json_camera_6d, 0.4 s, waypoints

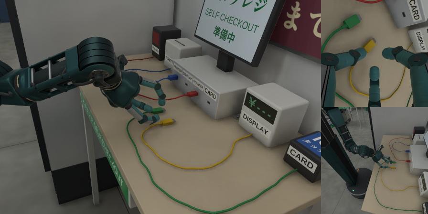R -17 5 701, 65 43 62, 67 4 -74, 32, tips 0 -24 152, 21 12 152, -21 12 153. Base. Camera 426, 5 -86 -51
{"arm": {"position": [-0.017, 0.005, 0.701], "rotation": [0.347, -0.901, 0.262, 0.674, 0.045, -0.738], "gripper": 0.032, "thumb": [0.000, -0.024, 0.152], "index": [0.021, 0.012, 0.152], "middle": [-0.021, 0.012, 0.153]}, "base": [0.000, 0.000, 0.000]}

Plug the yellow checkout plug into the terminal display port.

{"arm": {"position": [-0.004, 0.011, 0.712], "rotation": [0.367, -0.883, 0.291, 0.690, 0.049, -0.722], "gripper": 0.032, "thumb": [0.000, -0.024, 0.152], "index": [0.021, 0.012, 0.152], "middle": [-0.021, 0.012, 0.153]}, "base": [0.000, 0.000, 0.000]}
